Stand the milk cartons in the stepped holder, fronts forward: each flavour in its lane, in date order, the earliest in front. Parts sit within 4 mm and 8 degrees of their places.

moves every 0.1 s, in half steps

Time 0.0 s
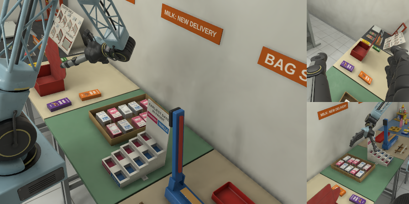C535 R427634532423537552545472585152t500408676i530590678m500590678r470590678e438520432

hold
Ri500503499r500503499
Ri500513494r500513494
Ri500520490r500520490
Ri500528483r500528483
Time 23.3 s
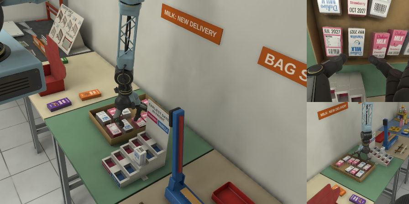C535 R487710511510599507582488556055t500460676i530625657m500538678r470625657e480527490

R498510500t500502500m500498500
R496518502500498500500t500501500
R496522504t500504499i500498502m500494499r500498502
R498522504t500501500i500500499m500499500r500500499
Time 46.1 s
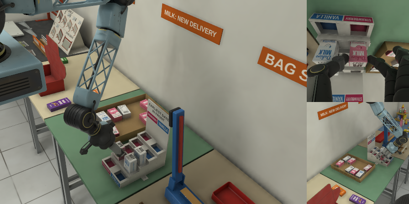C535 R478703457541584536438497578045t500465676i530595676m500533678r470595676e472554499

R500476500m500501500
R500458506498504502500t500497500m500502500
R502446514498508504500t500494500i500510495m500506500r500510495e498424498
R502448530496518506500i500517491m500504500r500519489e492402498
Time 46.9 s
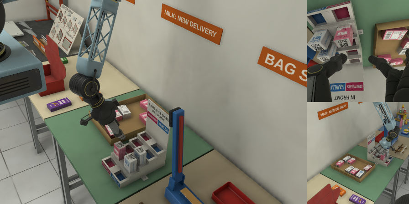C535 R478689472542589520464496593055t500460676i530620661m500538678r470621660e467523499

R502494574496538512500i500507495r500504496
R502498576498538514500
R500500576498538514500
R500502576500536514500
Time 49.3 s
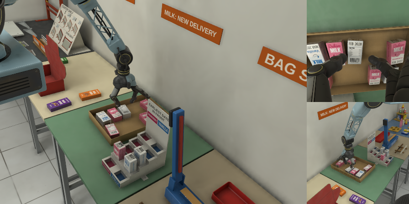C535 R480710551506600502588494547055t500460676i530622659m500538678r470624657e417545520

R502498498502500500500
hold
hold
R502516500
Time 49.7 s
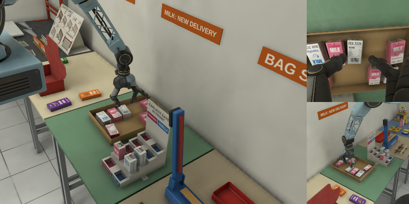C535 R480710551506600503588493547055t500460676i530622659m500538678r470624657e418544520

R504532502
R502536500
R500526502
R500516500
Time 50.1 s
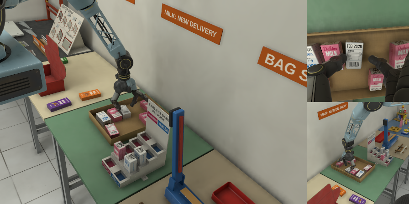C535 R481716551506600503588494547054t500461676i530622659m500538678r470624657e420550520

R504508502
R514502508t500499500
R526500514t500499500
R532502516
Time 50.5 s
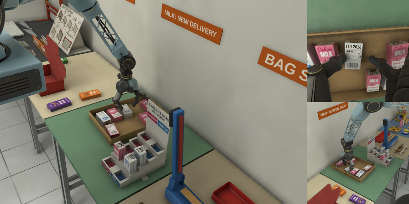C535 R484717553506600503588494547056t500459676i530622659m500538678r470624657e421552520

R530502514e506520498
R524500510
R514498508
R508484504
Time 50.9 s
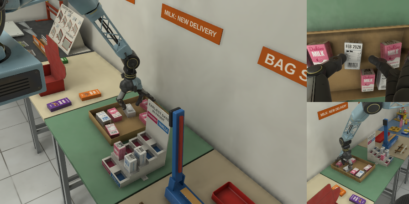C535 R488716555505600503588494547056t500459676i530622659m500538678r470624657e423555519

R500472502
R476472510
R456482518
R464492516
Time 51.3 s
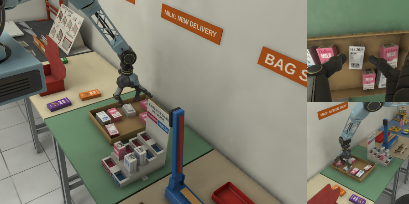C535 R483712558506600503588493547056t500459676i530622659m500538678r470624657e419550520

hold
hold
hold
R502520500500504500500
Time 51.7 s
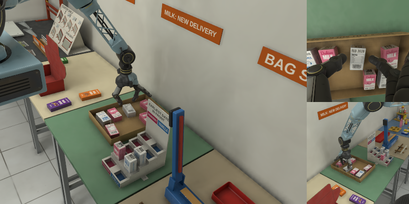C535 R482712558506600503588493547056t500459676i530622659m500538678r470624657e417550520

R504538502500508500500
R504546500e500550498
R502538500e500542498
R498528500e504528498
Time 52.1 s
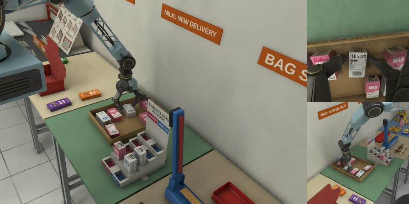C535 R483720558506600503590494543056t500459676i530622659m500538678r470624657e418559520

R500518500
R500510500
R500504500
hold
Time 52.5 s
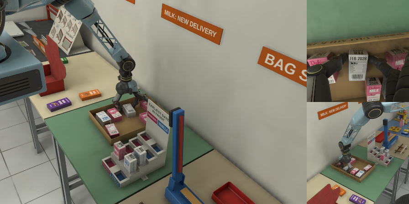C535 R483722558506600503590493544056t500459676i530622659m500538678r470624657e418561520

hold
Rt500504500i500502498m500496500
Rt500507500m500495500
Rt500505500m500495500
Rt500505500m500495500
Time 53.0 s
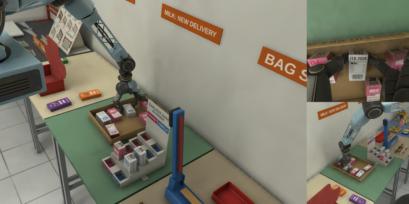C535 R483722558506600503590493544046t500464676i530621660m500534678r470624657e418561520

Rt500505500m500495500
Rt500502500m500496499r500499501
Rt500504499i500499501m500493498r500495504
Ri500496504r500493506
R500494500t500506499i500494505m500491498r500492506
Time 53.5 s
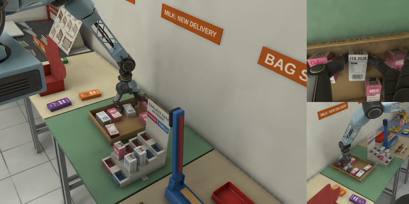C535 R483722558506600503590493544043t500466676i530620662m500532678r470621660e418561520

R500482498i500494505r500492506
R500466500i500494504m500492498r500492506
R500448500i500496503r500493505
R500428500i500497502r500492505
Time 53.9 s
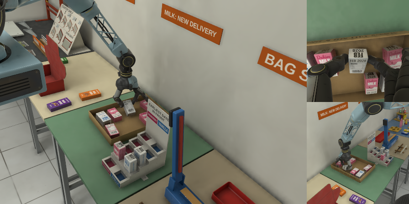C535 R483714558506600503590493544042t500466676i530612667m500532678r470610668e418555520

R500412500i500496503r500492505e478424502
R502414498500496498500i500497502r500493504e480430502
R500428496500490498500e484434498
R502448494502480496500
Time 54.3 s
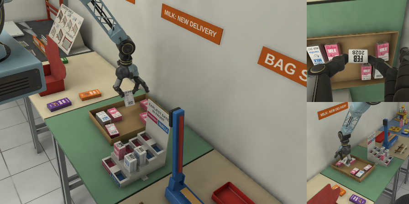C535 R483698558507600505587491548042t500466676i530609669m500532678r470603672e415539520

R504472490504472494500
R506476486504466492500i500499500r500498501
R506472482502462492500
R506468478498462490500i500498501
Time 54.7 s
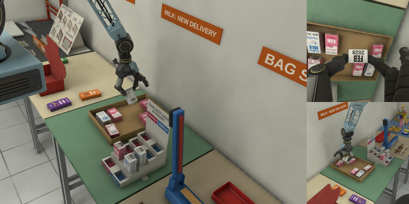C535 R484693555511599509574486566042t500466676i530608670m500532678r470601673e420528518

R506474476498462488500i500496502
R506480474496464486500i500495503
R510482472496466486500
R510484470494466484500i500496502
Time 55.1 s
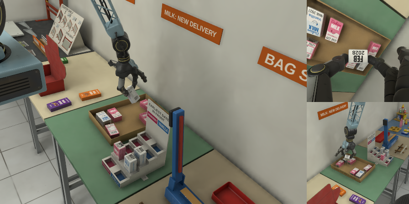C535 R486688549519598511549481585042t500466676i530603672m500532678r470601673e426518515

R510486468494466480500
R508492466494468478500
R510492464494470476500
R512494462494474472500e534486486
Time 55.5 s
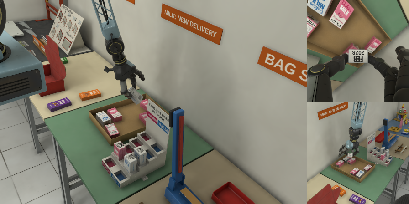C535 R488686542532594513524479595042t500466676i530601674m500532678r470601673e434512511

R510496464494476470500e518496494
R508498464494478468500e494508504
R508500464494480466500
R506502462494484464500
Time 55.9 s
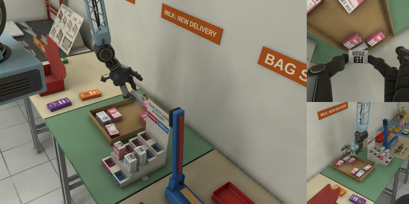C535 R490685535551585515503480598042t500466676i530601674m500532678r470601673e435513511

R508502462496488462500
R508504464496490460500
R508504466496492460500
R508504466498494460500
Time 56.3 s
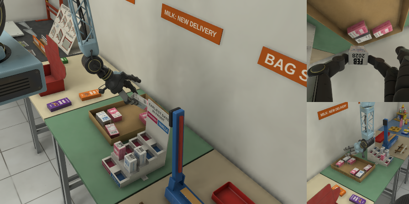C535 R493686528571568518491483598042t500466676i530601674m500532678r470601673e421523517

R506506468498496458500
R508508468498496458500e424596520
R506508470498498458500e432598514
R508508470498500458500
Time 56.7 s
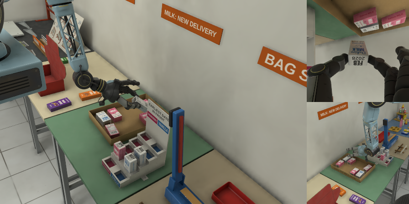C535 R495686521587545519484489598042t500466676i530601674m500532678r470601673e406541521

R508510472500500458500
R506510474500500458500
R506508476500502460500
R506506478498502466500
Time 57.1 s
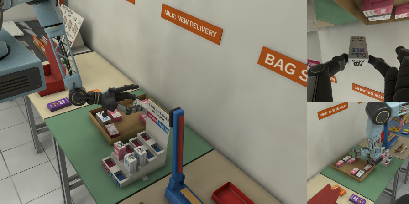C535 R496687516596519519482494598042t500466676i530601674m500532678r470601673e396563521

R506506482498502472500
R504504488500502480500
hold
hold
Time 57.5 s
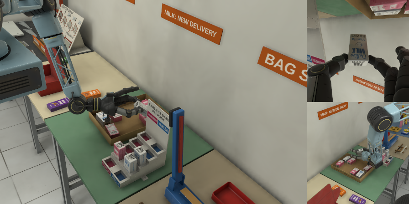C535 R497688514598508518483497598042t500466676i530601674m500532678r470601673e393573519

hold
Re506500500
Ri500501499m500493499r500501500e522496502
Ri500502499e538490504
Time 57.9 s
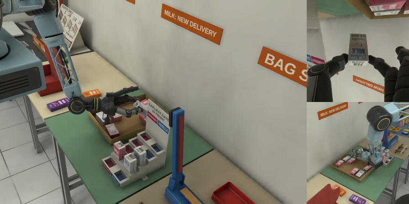C535 R497688514598508518483497598043t500466676i530601673m500532678r470602673e395573519

Rr500502499e544488504
Rt500504498i500502499e542490502
R494492498500494494500i500502499r500502499e518506498
R482486498502486486500
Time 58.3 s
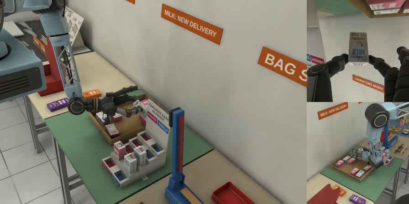C535 R496687514598506520480497598043t500466676i530603672m500532679r470604672e403571519

R472478496504480482500
R466474496506478478500
R468474496506480478500e466538490
R474478496506482482500e498532492
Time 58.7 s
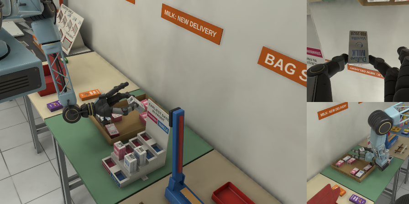C535 R489681514593491535465497594043t500466675i530604672m500532679r470604672e394579518

R486484500504488488500e514518496
R494494498e510510498
hold
hold
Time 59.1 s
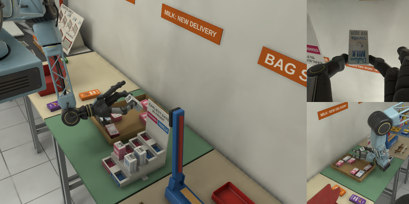C535 R488680514592487538462497592043t500466675i530604672m500532679r470604672e396581517

R502498494
R504496468498496506500
R504494436494492514500
R506494410492488520500
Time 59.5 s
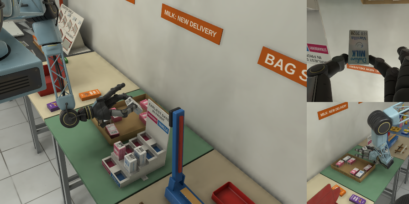C535 R488680507591492541459497591043t500466675i530604672m500532679r470604672e396580517

R512494396490486524500
R524494394488486524500
R534492400488486522500
R546492414488488520500
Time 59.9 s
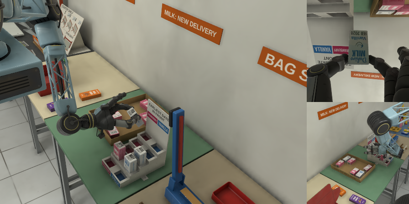C535 R493679484585514551449496586043t500466675i530604672m500532679r470604672e399582517

R554492426488488516500e574516494
R558494432488490514500e600512490
R562496434490488516500
R564496438490488516500e574526482
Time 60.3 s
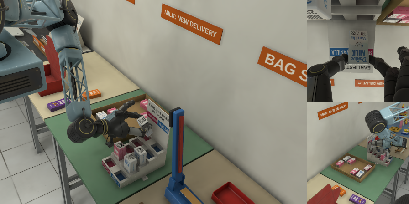C535 R504678471579526556443497582043t500466675i530604672m500532679r470604672e415586515

R564500442490488514500e586524478
R564508448490490512500e590520474
R548520464492492508500e574514476
R524524482e546510484
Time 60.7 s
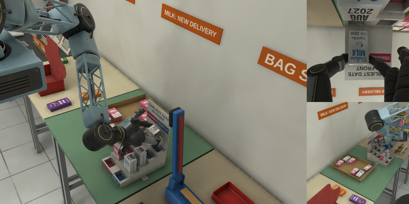C535 R516681460571537560437497577043t500466675i530604672m500532679r470604672e432591510

R508516496
hold
hold
hold
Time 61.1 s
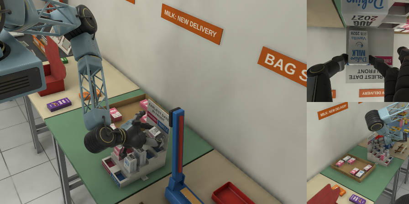C535 R517683460571537560437497577043t500466675i530604672m500532679r470604672e435591509

R504510502494500508500
R510520506490500514500
R510524506
R502524502
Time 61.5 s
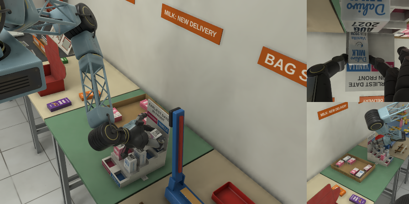C535 R519686461569544558437497577043t500466675i530604672m500532679r470604672e435590509

R494518496
R492508496498500502500
R500508500494500508500
R508512506490500514500
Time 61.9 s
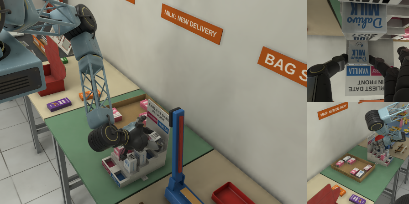C535 R518690461567548557437496578043t500466675i530604672m500532679r470604672e434591509

R514516510488500516500
R514516510488500516500
hold
hold
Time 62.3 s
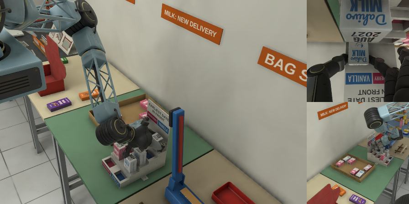C535 R520693462563557553437496578043t500466675i530604672m500532679r470604672e435587510

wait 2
Rt500503500i500501499m500495499r500501499
Rt500501500i500501500m500498500r500501500
R502498500t500499500i500500501m500501500r500500501
R502496498i500499501r500499500
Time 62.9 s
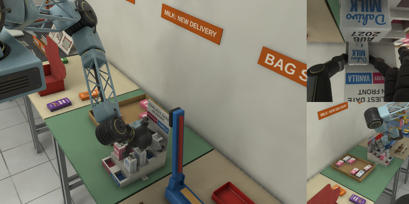C535 R520692462563557553437496578044t500466676i530605671m500532679r470606671e435587510

R502488498t500499500m500501500
R500476498t500499500i500499500
R494452500498498502500t500497500m500503500
R486430502496492504500t500495500i500507495m500506499r500508496
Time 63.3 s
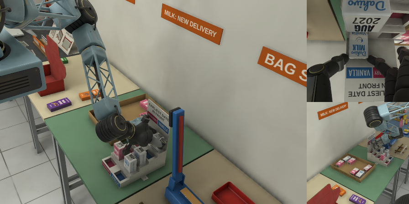C535 R520687462562557553437496578047t500464676i530604672m500534679r470604671e434583512

R472414510492484508500i500514491m500505499r500512493
R460408516488476510500i500516489m500502499r500514491e454450526
R458408528484470512500i500513490r500512491e444452524
R462414536482468512500i500508493r500509493e444454520
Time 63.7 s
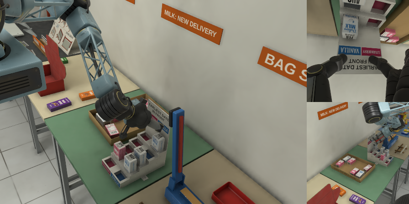C535 R512668466549566557426497567055t500460675i530619662m500538678r470619662e426572517

R468424544482466512500r500505495e442456520
R474434550482466512500i500503498r500503497e446462514
R480450558482466510500r500504496e448472510
R488468566482468510500r500505496e450480508
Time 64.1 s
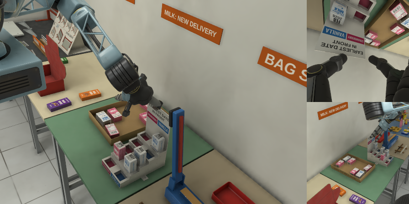C535 R506655476530577556412499548055t500460675i530625657m500538678r470621660e414564520

R496488572480468508500
R502502576480466508500
R504518576480466508500r500501499
R504530576480468506500e476526496
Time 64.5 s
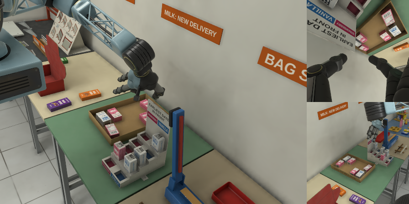C535 R505655491511586549403498525055t500460675i530624657m500538678r470625657e406564521

R504540576482468504500e476534496
R502548574480468504500e482538494
R502554572480468504500e486538494
R502560572480468502500e490542492
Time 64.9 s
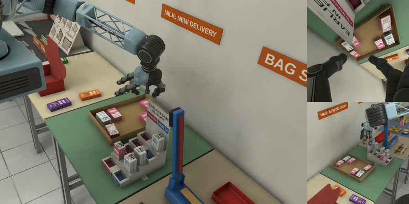C535 R506665507497593537400496502055t500460675i530624657m500538678r470625657e402571519

R502562572480468500500e492546490
R500564568480470498500e502524494
R500568566482470498500e510508498
R502570566482468496500e518500500
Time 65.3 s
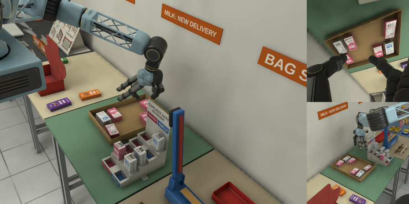C535 R506679521490597521402495479055t500460675i530624657m500538678r470625657e403577518

R500574564480468496500e520508498
R500574564480468494500e520512496
R498582560482468492500e522520494
R500584556484470492500e530516494
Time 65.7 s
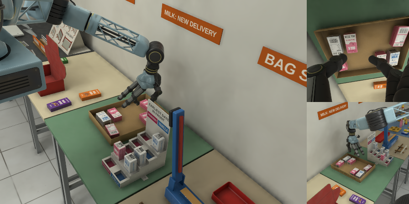C535 R506696534490599504410493457055t500460675i530624657m500538678r470625657e408580517

R500580542488478494500e532518492
R500568528492484494500e532512494
R500542510e522504498
R500514504
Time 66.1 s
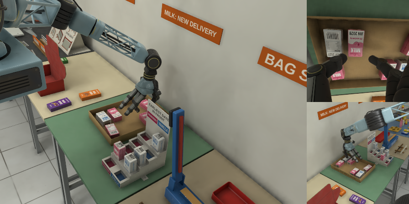C535 R506710540493600496416492446055t500460675i530624657m500538678r470625657e414582516

hold
hold
hold
hold
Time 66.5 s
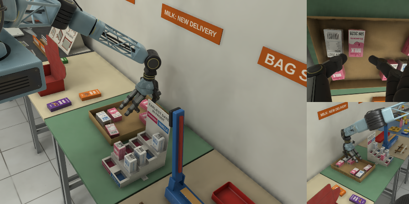C535 R506710541494600496416493446055t500460675i530624657m500538678r470625657e414582516

R498514498
R498528500e514506496
R498534500e518502496
R500528500e518498498
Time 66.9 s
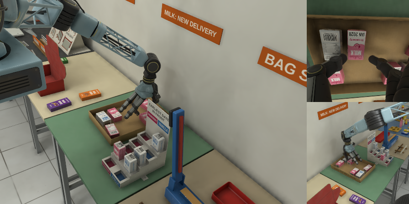C535 R506716541494600496416492446055t500460675i530624657m500538678r470625657e417583515

R496522496500496500500e508502498
R492516494500490500500e496504498
R488516494500486500500e496500500
R486518492500484500500t500499501e500496502
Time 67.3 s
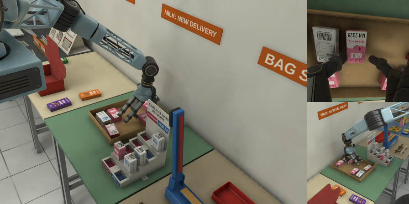C535 R504720539494600496420493440056t500460675i530624657m500538678r470625657e417584515

R490516494500486500500e504492502
R492514494500490500500e504494500
Rt500501500e504496500
R498502498
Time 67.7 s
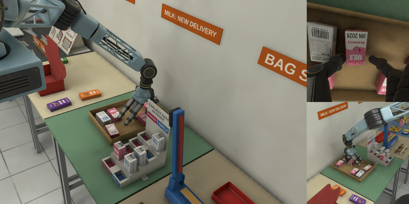C535 R503722539494600495424493435057t500458676i530624657m500538678r470625657e418582515

hold
Rt500502500
Rt500501500m500499500
Rm500495500
Rm500492500
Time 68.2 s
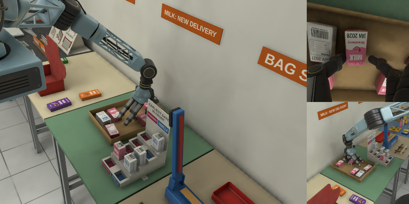C535 R503722539494600495424493435054t500459676i530624657m500536678r470625657e418582515

Rm500495500
Rm500495500
Rt500502500m500499500
Rt500505499i500498502m500495499r500497503
Rt500506499i500493506m500494499r500493506
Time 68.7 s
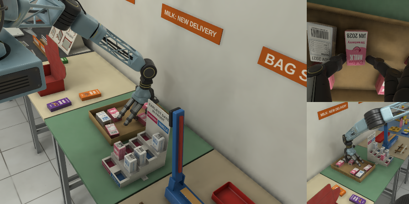C535 R503722539494600495424493435048t500459676i530624657m500531678r470625657e418582515

Rt500507499i500492506m500493499r500493506
Rt500506499i500492507m500494499r500492506
R502498500t500506499i500492506m500494499r500492506
R502488500t500506499i500492505m500493498r500492506
